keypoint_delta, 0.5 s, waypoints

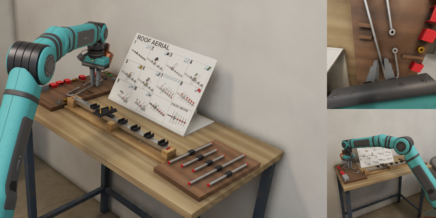R -243 697 1717, 0 100 0, -91 0 41, 16. Camera 731, 3 42 91, 100 -8 0

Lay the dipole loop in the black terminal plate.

R500495500485499506514499494
